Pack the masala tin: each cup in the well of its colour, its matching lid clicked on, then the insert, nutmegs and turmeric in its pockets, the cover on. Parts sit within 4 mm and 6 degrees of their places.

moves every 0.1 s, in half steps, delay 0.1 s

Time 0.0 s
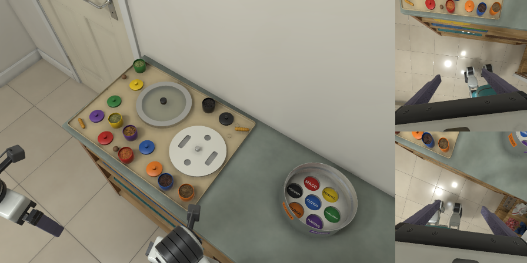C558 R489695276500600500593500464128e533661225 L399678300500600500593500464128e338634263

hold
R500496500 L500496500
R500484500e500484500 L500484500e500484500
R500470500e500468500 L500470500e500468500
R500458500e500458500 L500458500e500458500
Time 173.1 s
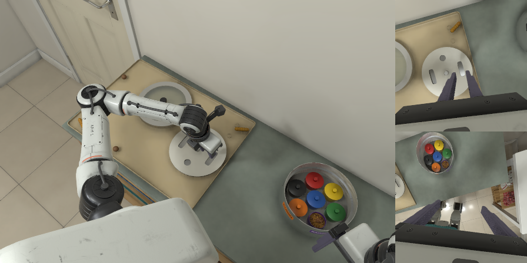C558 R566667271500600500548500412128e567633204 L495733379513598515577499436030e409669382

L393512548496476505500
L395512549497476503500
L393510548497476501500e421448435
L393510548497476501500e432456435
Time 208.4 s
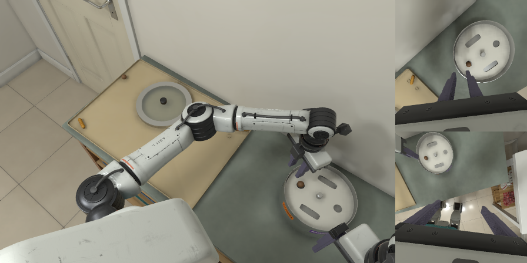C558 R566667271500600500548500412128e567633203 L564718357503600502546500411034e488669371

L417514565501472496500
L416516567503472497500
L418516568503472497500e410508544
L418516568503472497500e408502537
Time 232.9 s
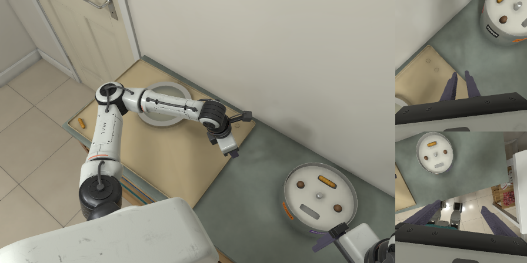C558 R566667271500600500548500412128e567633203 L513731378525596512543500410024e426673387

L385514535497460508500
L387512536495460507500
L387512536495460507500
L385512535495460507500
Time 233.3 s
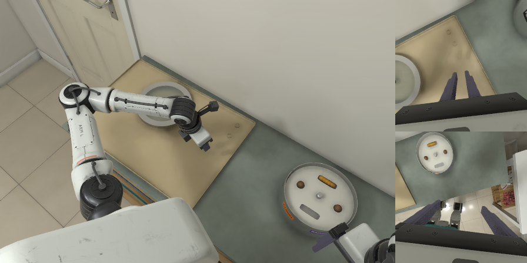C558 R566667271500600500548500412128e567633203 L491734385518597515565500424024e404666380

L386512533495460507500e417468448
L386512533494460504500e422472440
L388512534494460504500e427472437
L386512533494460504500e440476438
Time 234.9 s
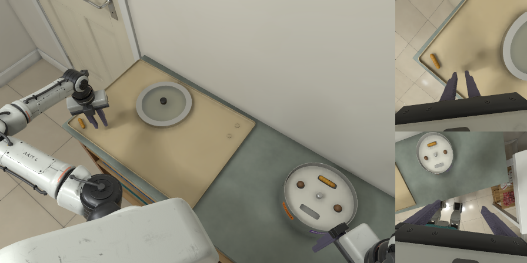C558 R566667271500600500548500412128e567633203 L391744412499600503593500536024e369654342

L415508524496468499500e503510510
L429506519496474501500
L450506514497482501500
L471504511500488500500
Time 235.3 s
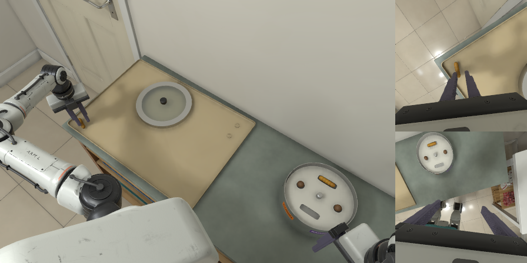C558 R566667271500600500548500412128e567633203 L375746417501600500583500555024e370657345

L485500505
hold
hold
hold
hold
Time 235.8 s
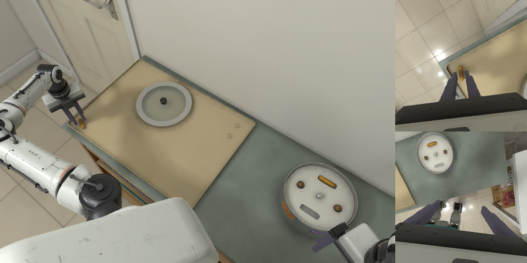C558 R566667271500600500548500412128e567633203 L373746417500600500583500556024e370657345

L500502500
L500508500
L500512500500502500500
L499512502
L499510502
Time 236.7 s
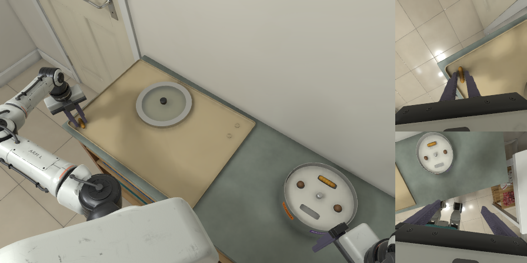C558 R566667271500600500548500412128e567633203 L373750417500600500583500556024e371659346

hold
hold
L500500500500500500476
hold
hold
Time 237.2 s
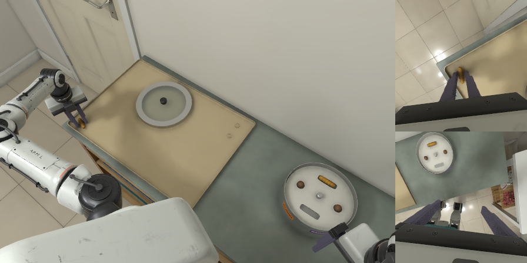C558 R566667271500600500548500412128e567633203 L373751417500600500583500556024e371659346

hold
hold
hold
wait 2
L513486494
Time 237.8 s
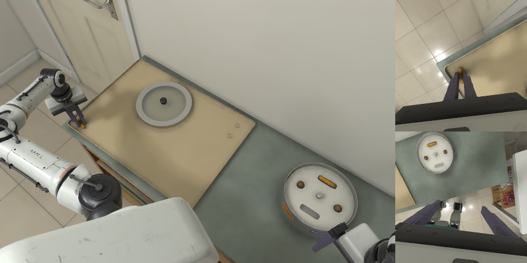C558 R566667271500600500548500412128e567633203 L373751417500600500583500556013e371659346

L531472486
L551470476500506500500
L567474469500514500500
L574480467500528500500
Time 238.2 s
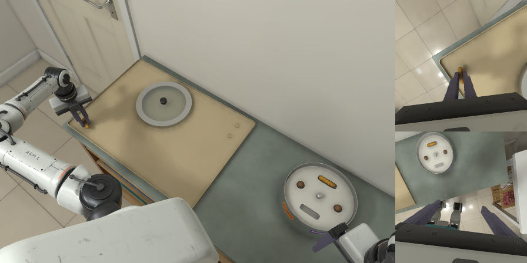C558 R566667271500600500548500412128e567633203 L384745412500600501586500551013e369654342

L574484465498540499500
L579486463498544499500
L589488460498544499500e499500497
L600488453498544499500
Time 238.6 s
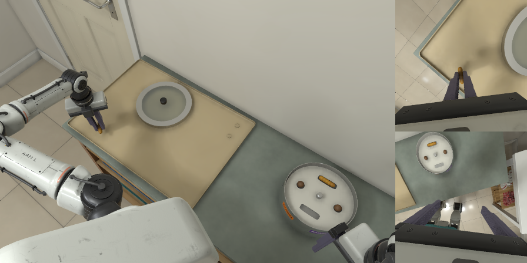C558 R566667271500600500548500412128e567633203 L402742404499600500598501522013e369652341

L609488452498546499500
L612488449498546499500
L615490448499544497500
L615490448499544497500
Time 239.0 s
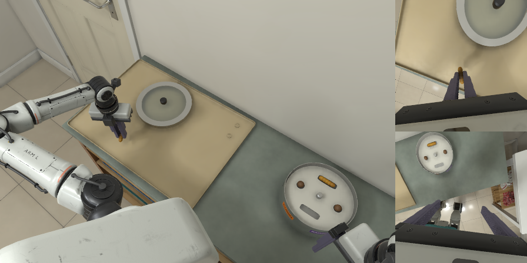C558 R566667271500600500548500412128e567633203 L430739392500600500599501483013e372651346

L615488448498544499500e528520557
L615488448500544500500e541528568
L615488448501546498500e554532575
L615490448498546499500
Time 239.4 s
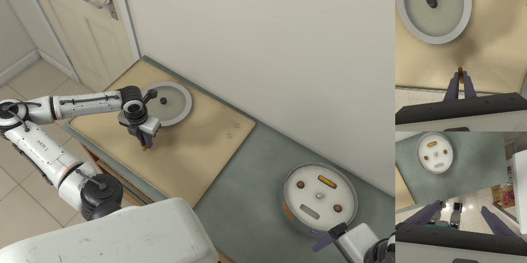C558 R566667271500600500548500412128e567633204 L455736381499600501587501450013e381657361

L617490449498544499500
L615490448498544499500
L615488448499544497500
L615488448499544497500
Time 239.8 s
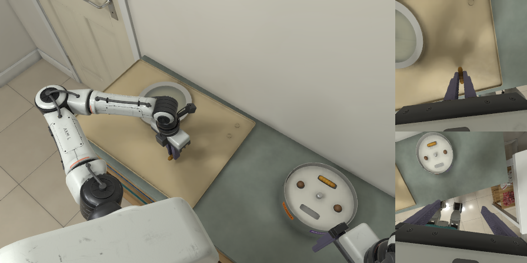C558 R566667271500600500548500412128e567633203 L477734371499600500568500427013e403666380

L615488448501544498500
L617488449500544500500
L617488449500546500500
L615488446501546498500e644520503
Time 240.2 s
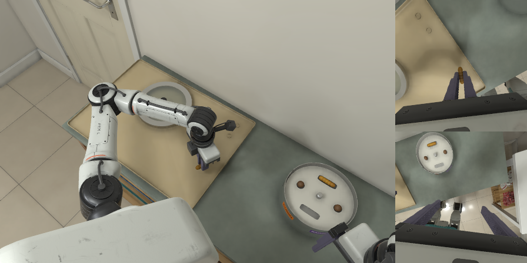C558 R566667271500600500548500412128e567633203 L506731359499600500535500406013e435676388

L613488445501544498500e635506492
L615488448499544497500
L615490448499544497500
L615490448501544498500
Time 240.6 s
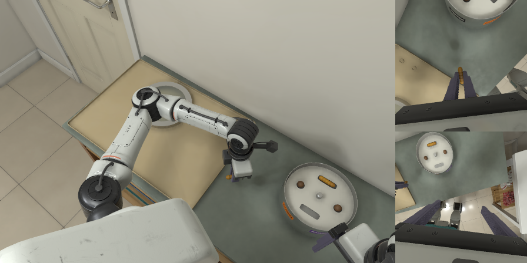C558 R566667271500600500548500412128e567633204 L528729349499600500506500400013e464677384

L615488448501546498500
L610490450499546497500
L604490453499544496500
L596492458501544496500
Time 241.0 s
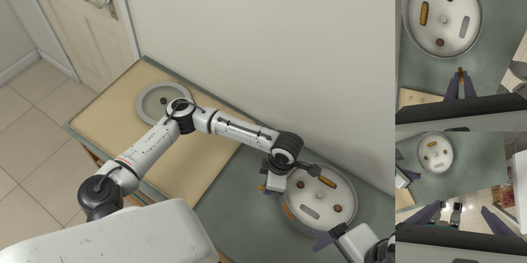C558 R566667271500600500548500412128e567633204 L552726338499600500472499404013e488675371

L586494461501544498500
L574498467499542497500
L565500473499538496500
L564502476501524496500
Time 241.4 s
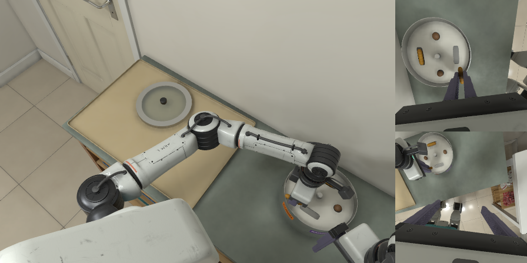C558 R566667271500600500548500412128e567633204 L571725330499600500441500419013e501672358

L562502476501508498500
L545506480
L528510489
L513508498
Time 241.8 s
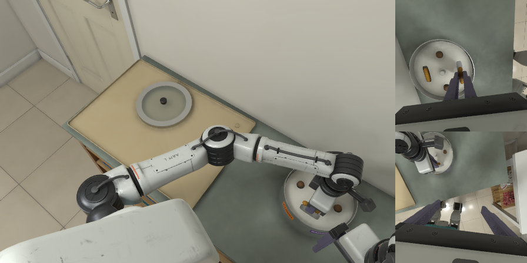C558 R566667271500600500548500412128e567633204 L579727326500600500440500420013e508670347

L506504500
hold
hold
hold
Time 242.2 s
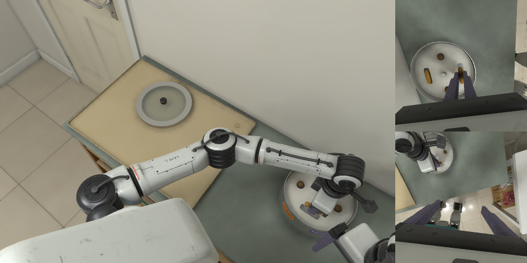C558 R566667271500600500548500412128e567634204 L580727326500600500440500420013e508670346

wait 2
L500516500
L500528500
L497532501e495510507
L497528501
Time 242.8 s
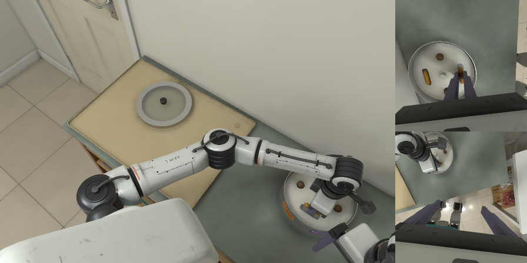C558 R566667271500600500548500412128e567633204 L580731326500600500440500420013e508672347

L500522500
L500516500
L500510500
hold
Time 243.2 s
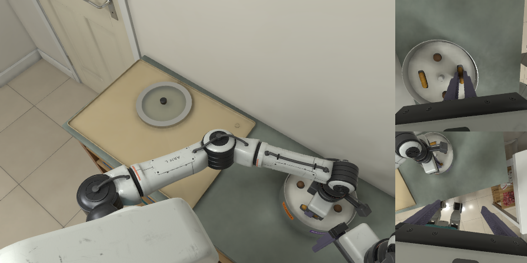C558 R566667271500600500548500412128e567633203 L579735326500600500440500420013e508674347

hold
hold
hold
L500500500500500500514
L500500500500500500509
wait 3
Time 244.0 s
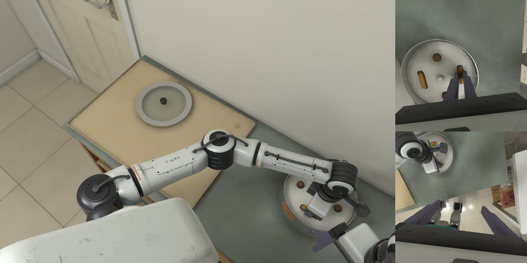C558 R566667271500600500548500412128e567633204 L579736326500600500441500420022e508674347

hold
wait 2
L499478502
L496454505500500500524
L481434517500498500500
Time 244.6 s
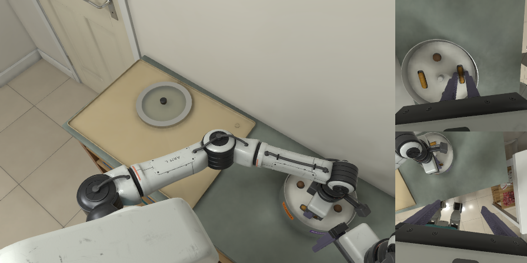C558 R566667271500600500548500412128e567633204 L579732326500600500440500420022e508672348

L468428531500494500500
L454444545498482499500
L442468554498470499500
L433492563498464499500e436508577
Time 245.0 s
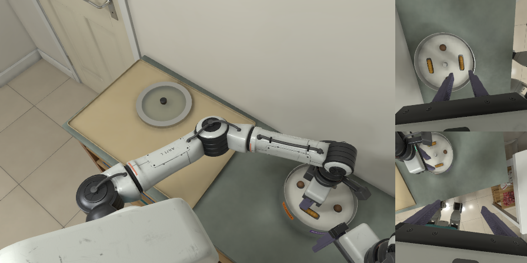C558 R566667270500600500548500412128e567633203 L571719334501600500449501414046e500669360

L425506571498464499500e427508578
L420514575498466499500e420514573
L420518575498466499500
L421518576498466499500
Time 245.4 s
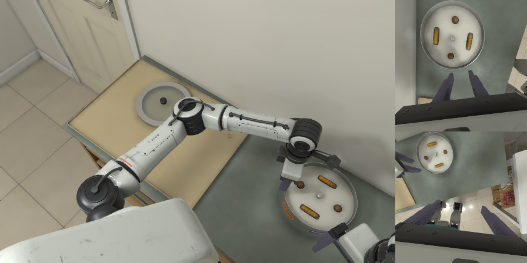C558 R566667271500600500548500412128e567634204 L552721351504600500476501403046e481672376

L422516574500466500500
L420516573499466502500
L421516576498466499500
L421518576498468499500
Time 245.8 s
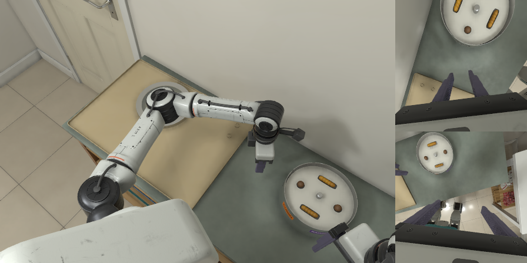C558 R566667271500600500548500412128e567634204 L537724365505600500499500400046e461675385

L420518575500468500500e408496520
L422516574500466500500
L422516574501466498500
L421516576501466498500
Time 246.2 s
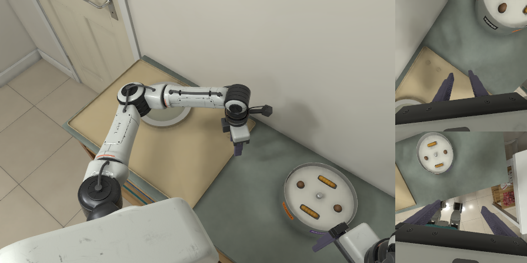C558 R566667271500600500548500412128e567633203 L520727382506600501525500403046e439674388

L421516576500468500500
L422516574500468500500
L421514576503466499500
L420516575503466499500
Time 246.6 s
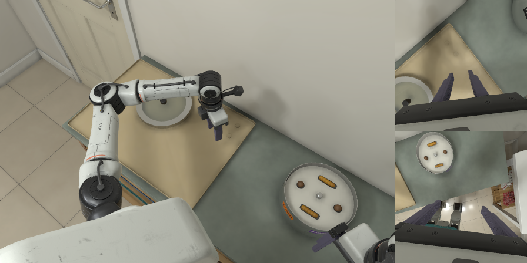C558 R566667271500600500548500412128e567633203 L502731398507600503548499412046e421672386

L420516575503466499500
L421516576503466499500
L421516576503468499500
L421516576503468499500
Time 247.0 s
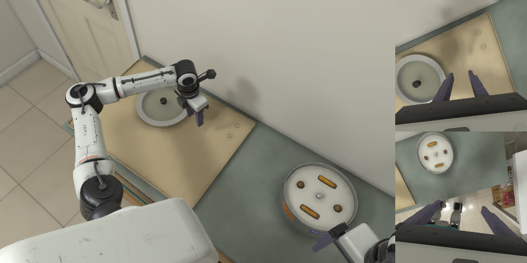C558 R566667271500600500548500412128e567633203 L484734415507600506569500428046e409669382

L421514576503466499500
L421516576503466499500
L423516572503468499500
L433512563502472501500
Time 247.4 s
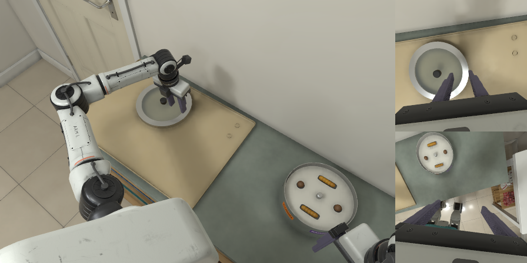C558 R566667271500600500548500412128e567633203 L465738433506599509587499450046e403666379

L445510552502476501500
L461508537502484501500
L474504525502490501500
L488502510
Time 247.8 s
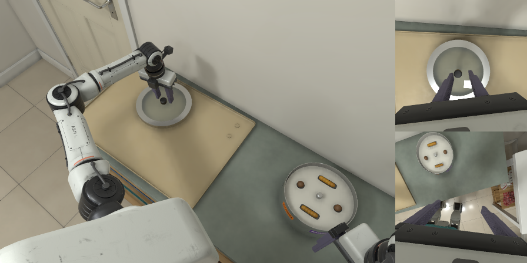C558 R566667271500600500548500412128e567633203 L456740441505599511592500461046e402666379

L497502503
hold
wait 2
L502502501
L502506501
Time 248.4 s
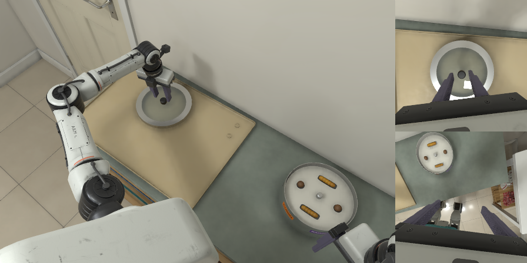C558 R566667271500600500548500412128e567633203 L455740442504599511593500462046e402666379

L500510500500498500500
L500512500
L501512498
L501512498
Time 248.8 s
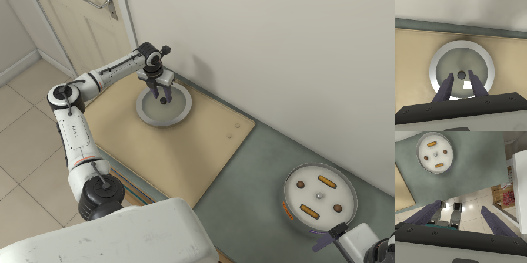C558 R566667271500600500548500412128e567633203 L455743442504599511593500463046e402666379

L500510500
L499510502
L500512500
L500512500
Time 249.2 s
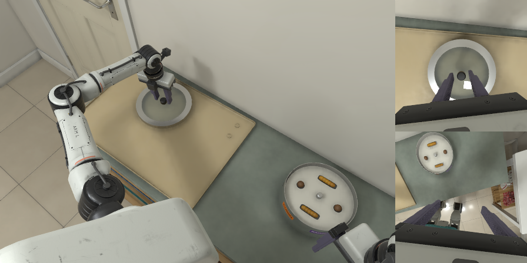C558 R566667271500600500548500412128e567633203 L455745442504599511593500463046e403666379

L500512500
L500508500
L500504500
hold
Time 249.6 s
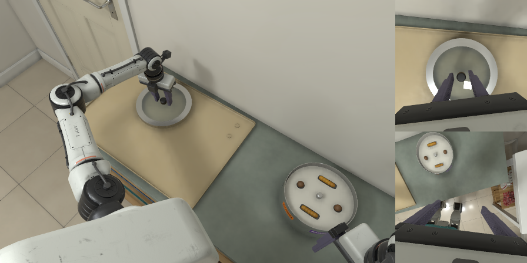C558 R566667271500600500548500412128e567633203 L455747442504599511593500463046e403666380

L500500500500500500460
L500500500500500500460
L500500500500500500460
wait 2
L500500500500500500471
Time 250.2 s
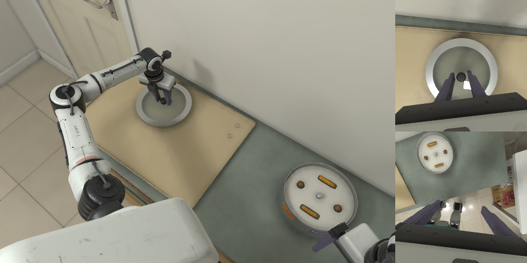C558 R566667271500600500548500412128e567633203 L455747442504599511593500463027e403666379

hold
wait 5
L506480496
L514462490
L536448477
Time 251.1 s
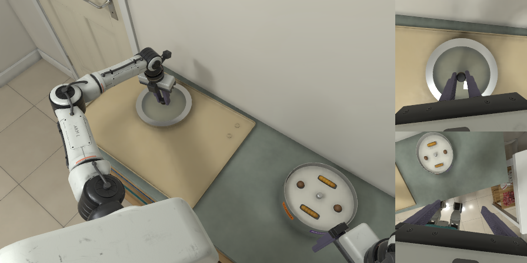C558 R566667271500600500548500412128e567633203 L456745442504599511593500463026e403666379

L557446461501502498500
L573452450500514500500
L580462444500524500500
L583472441498528499500
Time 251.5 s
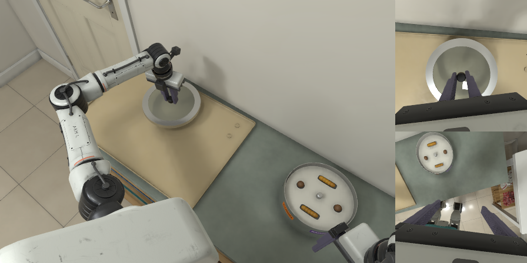C558 R566667271500600500548500412128e567633204 L469734433505599511590501457026e406667381

L583478441498526499500
L586482440501522498500e544512518
L588484440501520498500e551510518
L586484440500520500500e557508519
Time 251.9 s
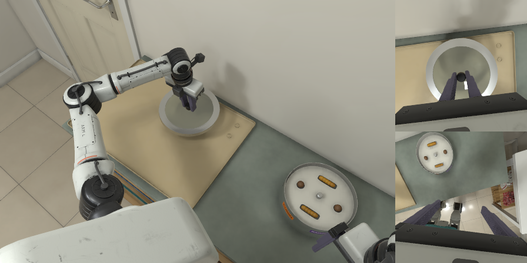C558 R566667271500600500548500412128e567633203 L488730420507599510581500441026e415670385

L586486440498520499500
L586486440498520499500
L586486440500518500500
L586486440501518498500
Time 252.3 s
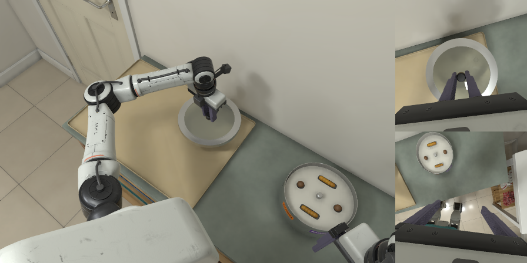C558 R566667271500600500548500412128e567633204 L507727407508599508571500430026e431673388

L586486440499520497500
L586486440498520499500
L586486440500520500500
L584486439501520498500
